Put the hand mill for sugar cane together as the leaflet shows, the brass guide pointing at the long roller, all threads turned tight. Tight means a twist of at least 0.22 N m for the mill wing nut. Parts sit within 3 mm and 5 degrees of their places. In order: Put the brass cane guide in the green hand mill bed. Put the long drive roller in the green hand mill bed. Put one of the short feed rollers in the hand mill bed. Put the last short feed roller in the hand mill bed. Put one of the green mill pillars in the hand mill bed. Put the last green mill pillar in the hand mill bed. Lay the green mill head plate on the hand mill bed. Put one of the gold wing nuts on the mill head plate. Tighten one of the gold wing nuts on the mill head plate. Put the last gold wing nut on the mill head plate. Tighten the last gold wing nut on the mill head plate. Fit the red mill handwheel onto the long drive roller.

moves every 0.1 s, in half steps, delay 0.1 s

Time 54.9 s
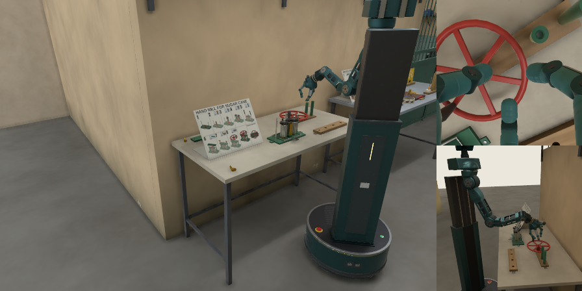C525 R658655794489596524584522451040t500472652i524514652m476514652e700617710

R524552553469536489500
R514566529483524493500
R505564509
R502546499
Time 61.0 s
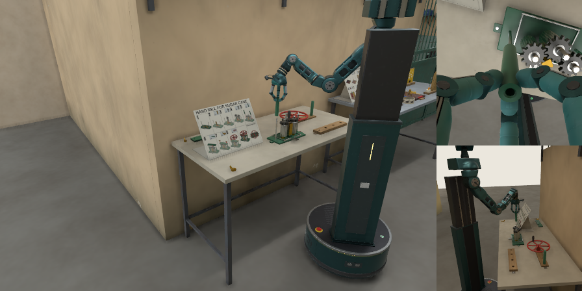C525 R587631701498600502594502533014t500485651i514508651m488507651e660607690

R501514502i472485480m526490483
R500516500499500498500i472485480m526490483
R502518499i472485480m526490483
R502516499i472485480m526490483
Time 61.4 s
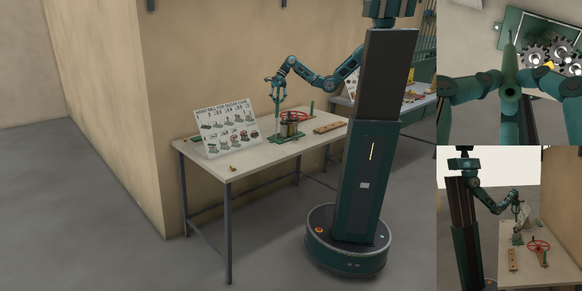C525 R587634701499600500594501534014t500485651i514508651m487507651e660607690

Ri472485480m526490483
R500502500i472485480m526490483
Ri472485480m526490483
Ri472485480m526490483
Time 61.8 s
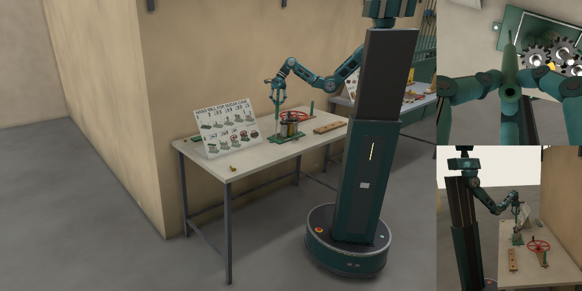C525 R587636701500600500594500534014t500485651i514508651m487507651e661607690

R500502500i472485480m526491483
R500520500i472485480m526491483
R502540499t501520489i472485480m526491484
R502558499t501520489i472485480m526491484
R500570500t501520489i472485480m526491484
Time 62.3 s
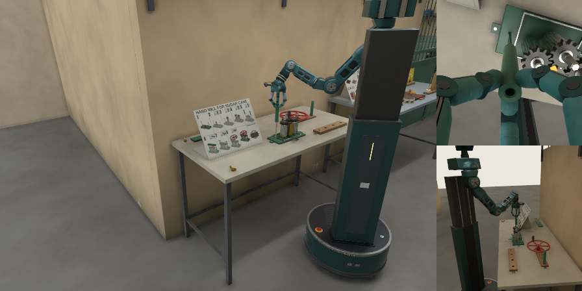C525 R587642701500600500594500534014t500485651i514508651m487507651e662608690

R500578500t501520489i472485480m526491484
R500576500t501520489i472485480m526491484
R500572500t501520489i472485480m526491484
R500564500t501520489i472485480m526491484
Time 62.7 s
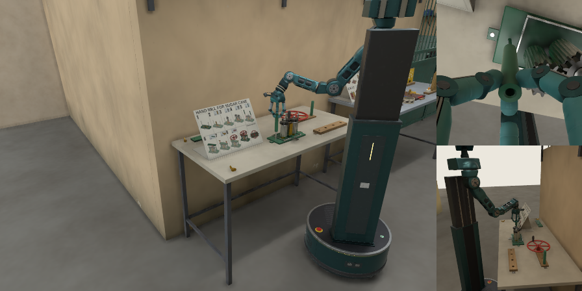C525 R587659701500600500594500534014t500485651i514508651m487507651e666611688

R501552502t501519489i472485480m526491484
R499540503t501519489i472485480m526491484
R498528501501500502500t501519489i472485480m526491484
R498520501t501519489i472485480m526491484
